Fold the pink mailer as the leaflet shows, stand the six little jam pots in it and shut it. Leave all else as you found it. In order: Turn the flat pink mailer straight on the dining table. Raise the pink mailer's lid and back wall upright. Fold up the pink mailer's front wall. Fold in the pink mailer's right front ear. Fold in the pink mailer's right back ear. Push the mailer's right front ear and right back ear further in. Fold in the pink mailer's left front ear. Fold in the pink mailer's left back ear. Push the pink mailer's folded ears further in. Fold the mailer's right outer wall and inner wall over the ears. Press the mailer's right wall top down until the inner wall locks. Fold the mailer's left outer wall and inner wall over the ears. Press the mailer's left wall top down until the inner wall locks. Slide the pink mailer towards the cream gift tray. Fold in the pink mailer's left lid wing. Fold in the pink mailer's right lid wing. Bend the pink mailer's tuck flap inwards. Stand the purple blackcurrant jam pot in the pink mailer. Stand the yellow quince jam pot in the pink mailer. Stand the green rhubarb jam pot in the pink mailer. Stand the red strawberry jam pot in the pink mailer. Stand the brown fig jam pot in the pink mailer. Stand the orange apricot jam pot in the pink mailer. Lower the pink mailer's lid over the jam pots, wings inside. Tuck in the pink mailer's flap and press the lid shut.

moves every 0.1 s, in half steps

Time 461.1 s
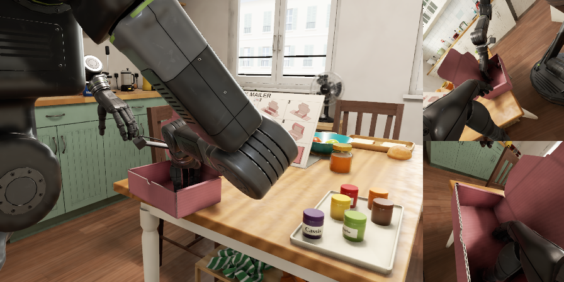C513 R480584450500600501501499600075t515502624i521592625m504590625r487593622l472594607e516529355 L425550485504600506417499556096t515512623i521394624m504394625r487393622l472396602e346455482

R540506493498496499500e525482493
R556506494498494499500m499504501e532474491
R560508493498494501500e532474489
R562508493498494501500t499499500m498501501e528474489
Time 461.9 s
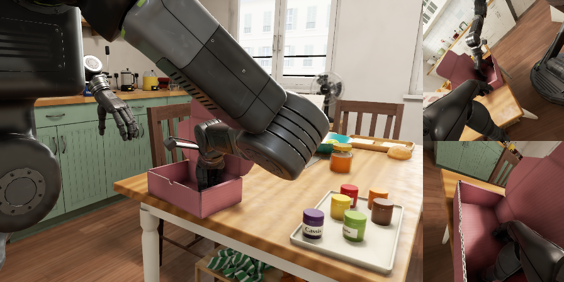C513 R497584450499600501493499600078t516501624i521592625m504595625r487593622l473594607e526521352 L425550485504600506417499556096t515512623i521394624m504394625r487393622l472396602e346455482

R563508491496494499500m499498501
R562508493496494499500t497500500m499498501
R561508491498494499500m499497501
R559508490498496501500t500501500
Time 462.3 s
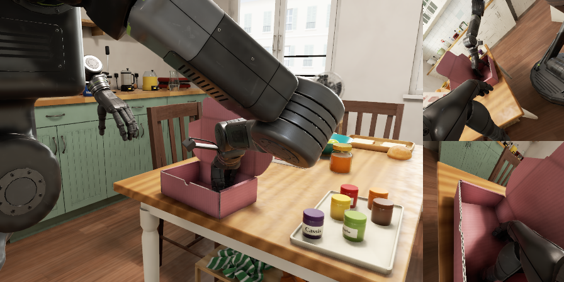C513 R508584449500600501488499599078t514501624i521592625m504595625r487593622l473594607e530516351 L425550485504600506417499556096t515512623i521394624m504394625r487393622l472396602e346455482

R555508491496496501500m499496501l499500500
R538508492496498499500
R519508493
Rm499496500
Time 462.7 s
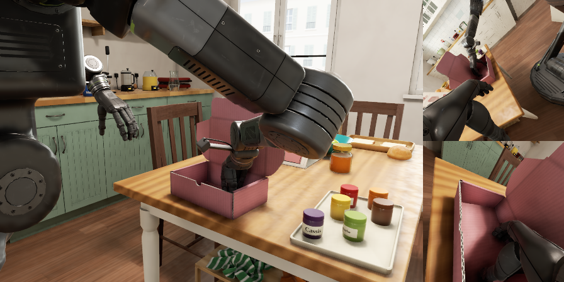C513 R514584449500600502486498599077t515502624i521592625m504594626r487593622l473593608e531514351 L425550485504600506417499556096t515512623i521394624m504394625r487393622l472396602e346455482

Rl499500500
Rm499496500
Rt500499500
Rl499500500
R500508494m500496501 B501498500
R495508496l499500500 B501496500
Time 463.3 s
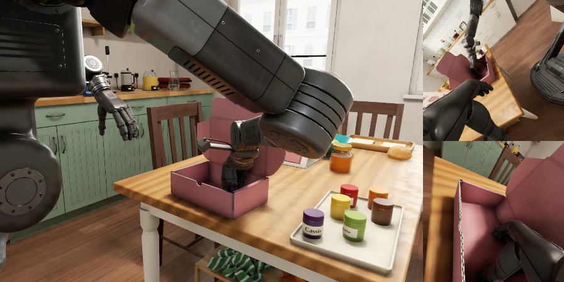C513 R515584449500600501486499599076t515501624i521592625m503592625r487593622l473593608e532514351 L425550485504600506417500556096t515512623i521394624m504394625r487393622l472396602e346455482

R490508497498500501500 B502494500
R486508498 B503493499
R482508499 B504491499
R479510502 B504489499
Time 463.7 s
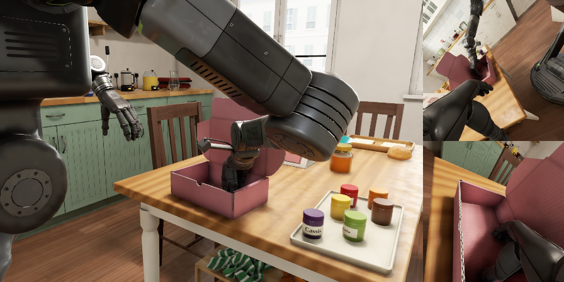C513 R515584449500600501486498599076t515501624i521592625m503592626r487593622l473592608e534515351 L428550484504600506417499556096t515512623i521394624m504394625r487393622l472396602e349455482

R474510503 B504487499
R472510502m501497500 B505487499
R472510502t500501500 B505486499
R470510504 B506485499
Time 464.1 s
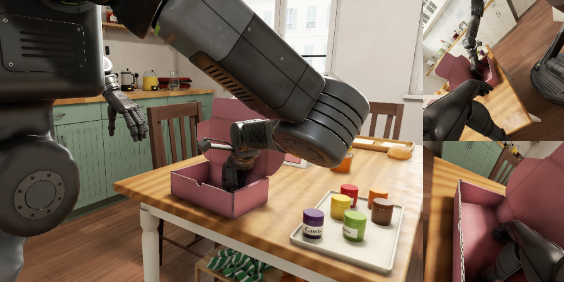C513 R515584449500600501486499599076t515501624i521592625m504592625r487593622l473592608e537517351 L434550483504600506418499557096t515512623i521394624m504394625r487393622l472396602e355455480

R467508505m500497500l499500500 B506485499
R465508504l498499500 B506485499
R467508507 B505484499
R467508505498498499500l499499501 B506484499
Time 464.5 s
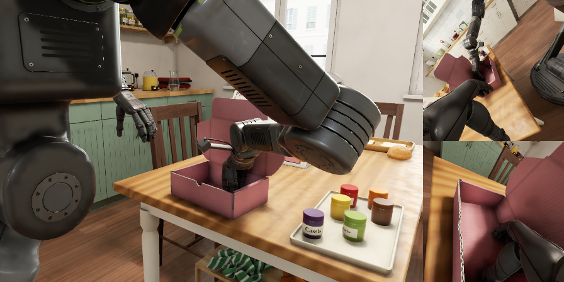C513 R515584449500600501487499599076t515501624i521592625m504592625r487593622l473591608e541519351 L441550481504600506418500557096t515512623i521394624m504394625r487393622l472396602e362455478

R468508503 B506485499
R470508504l500498501 B505486499
R472508504m500498501l499500500e489506516 B504487499
R475508501l500503499 B504489499
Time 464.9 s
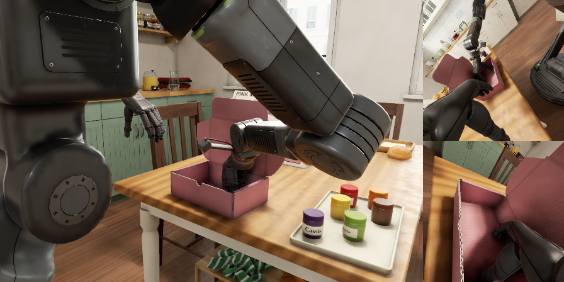C513 R515584449500600501486499599076t516501624i521592625m504591625r487593622l472590609e545521352 L448550479503600506418499557096t515512623i521394624m504394625r487393622l472396602e368455476

R477508500t498501501l500504498 B504490499
R481508501 B503491500
R485510500t498500500l499503499 B503493500
R490510497498500501500m500499501l499503499 B502495500
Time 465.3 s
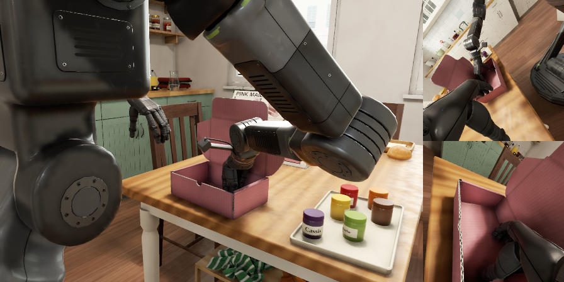C513 R515584449500600501486499599076t516501625i521592625m504591625r487593622l473591608e547522352 L452550478504600506418499557096t515512623i521394624m504394625r487393622l472396602e372455475

Rt499501500i500498500m500499500
Rt500507501i500496501
R500510494
Rt500505500
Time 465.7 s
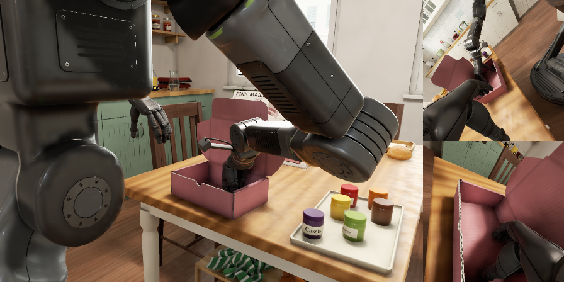C513 R515584449500600501486499599073t515502625i521589626m504592625r487593622l473593608e548522352 L452550477504600506418499557096t515512623i521394624m504394625r487393622l472396602e373455475

Rt500507500i500498500
Rt500512500i500496500m500496500
Rt500510500i500497500m500497500
Rt500506500i500499500m500498500
Rt500503500i500501500
Rt500501500i500502500m501500500
Rt501500500
Rt500499500m500501500
R500500500500500500500i500503499 L496498501t500497501i500509502m500504500r500504500l500503502
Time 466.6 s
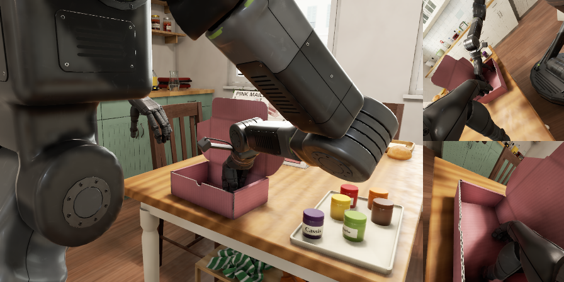C513 R515584449499600501486499599069t515505625i521588626m504591625r487593622l473593608e548522352 L452550477504600506418499557096t515512623i521395624m504394625r487394622l472396602e373455475

Rt500498500 L482498505t500491501i500514501m500510500r500509500l500507504e475512493
L466498509t500489501i500514501m500512500r500511500l500509505e456522485
Ri500501500 L450498513t499488500i500505500m500512500r500511500l500510504e438530476
R501498496 L444500513t499496500i500503500m500505500r500504500l500503501e439536474
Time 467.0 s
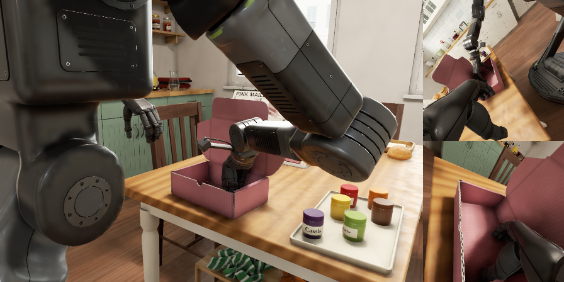C513 R515584449499600501486499599073t514503625i521591625m504591625r487593622l473593608e547522353 L445550480504600506418500557075t515498624i521409625m504408625r487407622l472407608e366459473

Rt501499500 L451498511t500496500m500504500r500504500l500502501e445534474
Rr500499500 L464498508t500495500i500504500m500501500l500501501e464526481
Rt500498500i500501500m500501500r500500499 L482500503t500500499i500501500r500499500
Lt500499500i500499500m500501500r500501500
